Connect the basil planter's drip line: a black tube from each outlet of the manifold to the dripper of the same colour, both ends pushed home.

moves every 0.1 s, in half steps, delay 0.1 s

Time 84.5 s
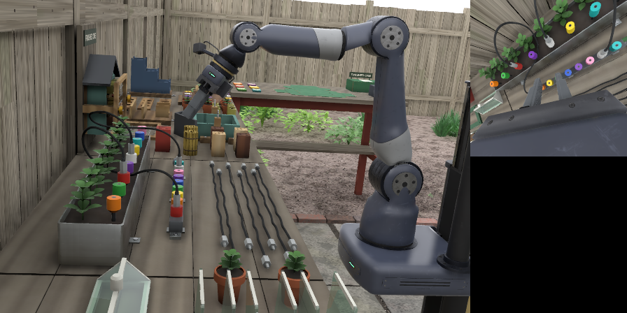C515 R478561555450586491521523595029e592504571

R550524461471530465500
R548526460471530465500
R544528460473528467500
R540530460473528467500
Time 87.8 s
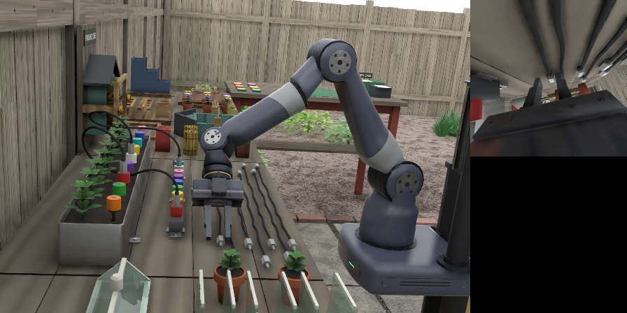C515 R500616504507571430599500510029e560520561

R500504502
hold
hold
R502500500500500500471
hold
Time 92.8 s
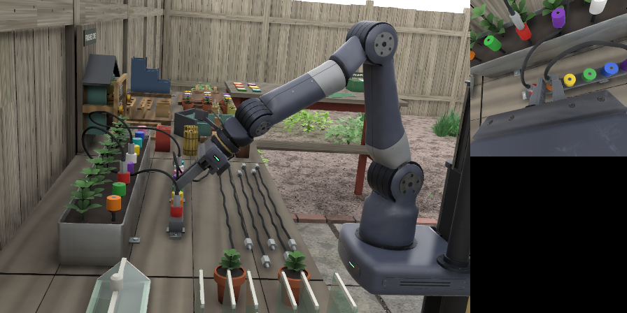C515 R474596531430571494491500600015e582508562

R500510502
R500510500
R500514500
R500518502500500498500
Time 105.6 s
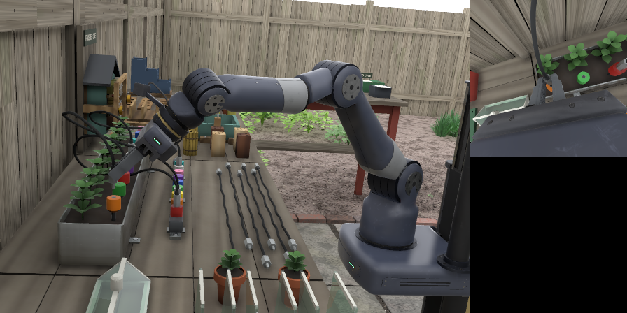C515 R448576482429571494491499600015e559531535

hold
hold
hold
R502496504
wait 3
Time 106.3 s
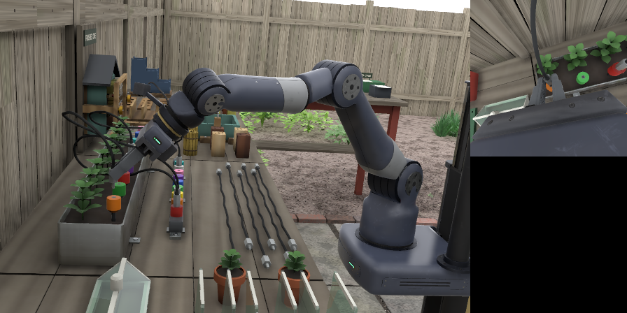C515 R448576483430571494491499600015e559531535

R502502500500502500500
R504506500
R504510500
R502510502
R502510502
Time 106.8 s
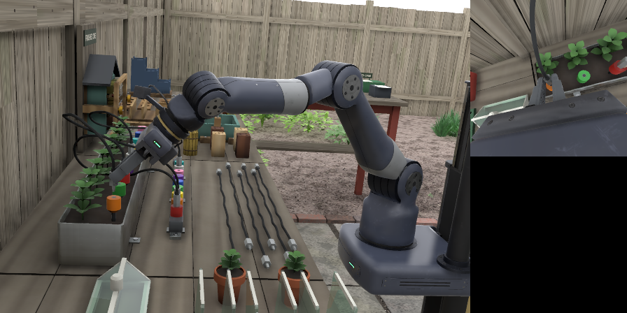C515 R448578482429571495492499600015e559531535

R502510502
R502510502
R502510502
R502510502
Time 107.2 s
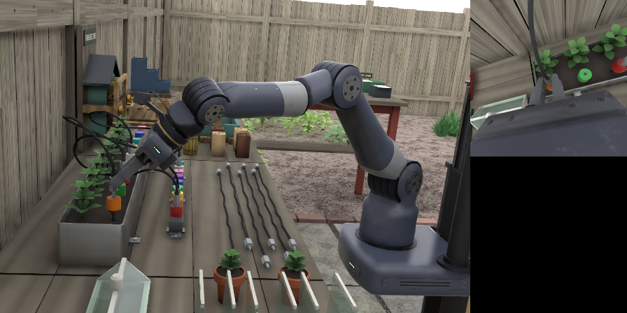C515 R448580482429571495492499600015e559531535

R500514502500500498500
R499512506
hold
hold
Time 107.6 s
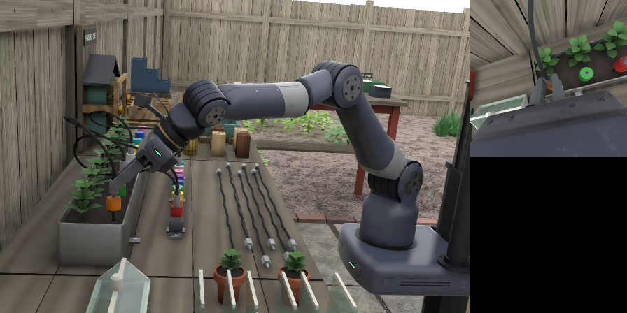C515 R449581482429570494491500600015e559531535

R499518506502502496500
R497526506503502494500
R497534506503500492500
R497536506501500490500
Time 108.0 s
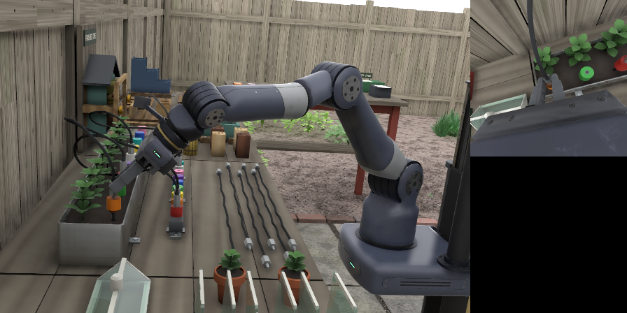C515 R448582482430571494491500600015e558532535

R497544506
R497552506503502488500
R496560504505502486500
R496566504506500484500
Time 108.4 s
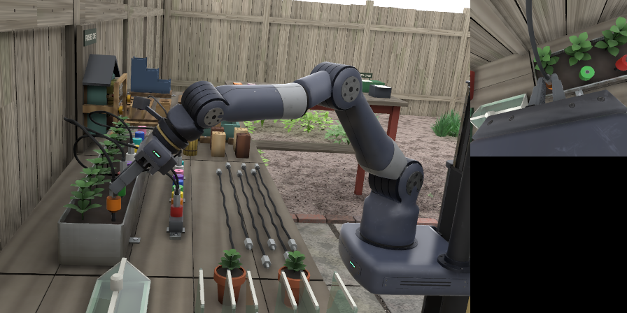C515 R448583482431572493492501600015e558532535

hold
hold
R497546506503502490500
R497532506503502494500
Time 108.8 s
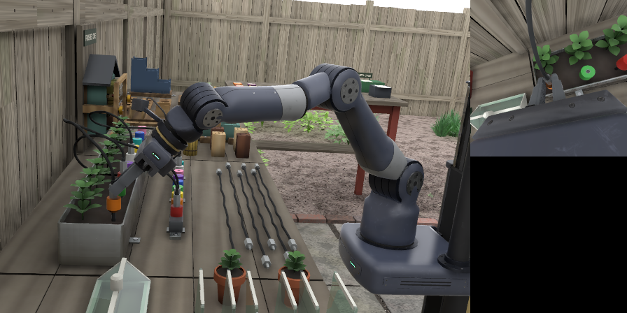C515 R448583482431572494491500600015e557533534

R499518506502500496500
R499504506502500498500
R499498506502502500500
R499494506502502502500
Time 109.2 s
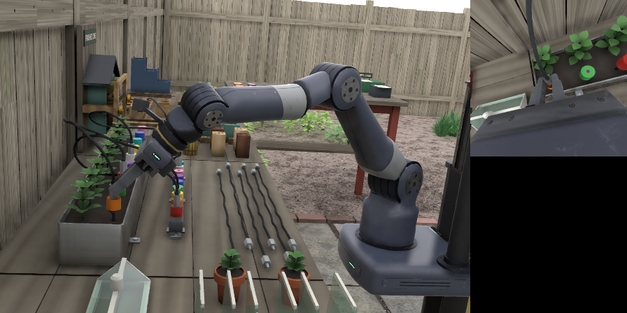C515 R448583482431572494491500600015e558532535

R499492506
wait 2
R500496504502500502514
R502498504502500504500
hold
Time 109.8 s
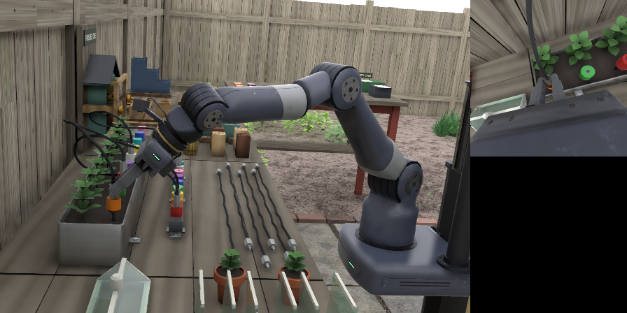C515 R448583482430572495492499600017e558532534

R504498502
R508496503
R514492503
R528484505
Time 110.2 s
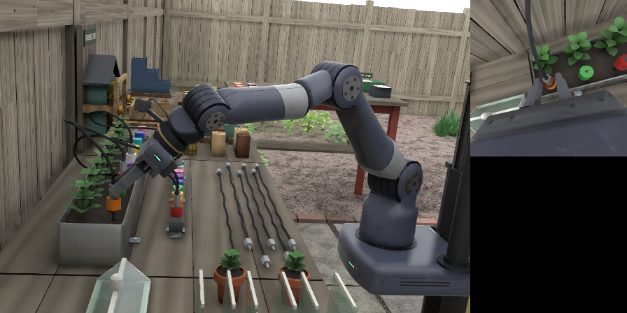C515 R449583482429571495492499600029e559531535

R544474506
R558458506
R566444506
R567420509
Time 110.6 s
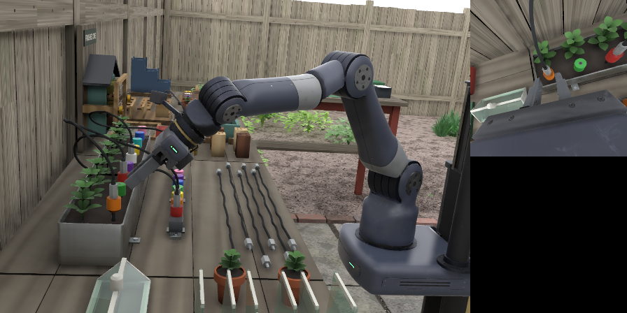C515 R459576483429570495492499600029e569522539

R565406518502498496500
R562426548511488489500
R558456582522480480500
R552486608529474475500
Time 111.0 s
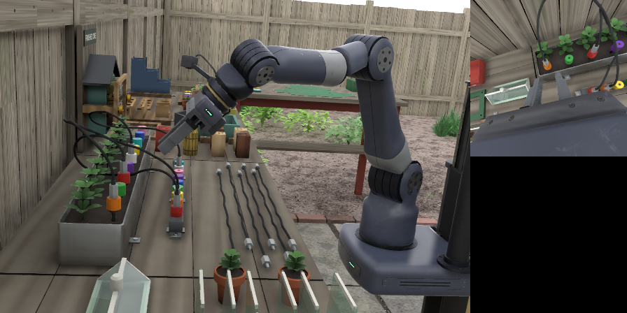C515 R471561487432573495488496599029e577514545

R545512617533470471500
R540522621535468469500
R538522620533468471500
R538522622533468471500
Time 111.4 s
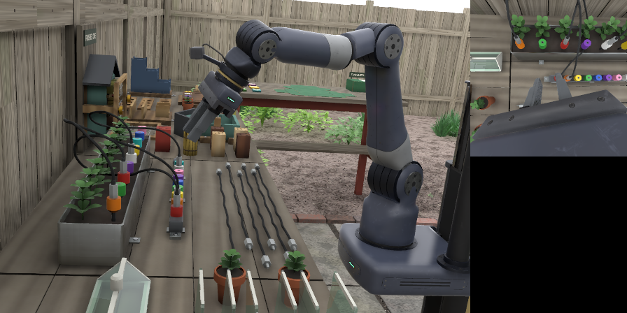C515 R483562515450587502461476589029e586508558

R538524624535468469500
R534526624535470469500
R531530620535470471500
R526536621535470471500
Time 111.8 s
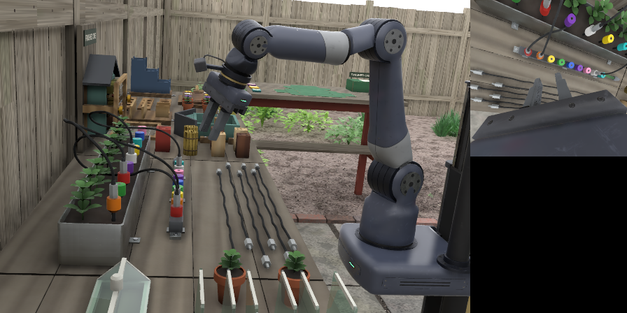C515 R490566538466593513439467572029e588506563

R522538621535470471500
R518542620535468471500
R515546616535470471500
R511550618535470471500
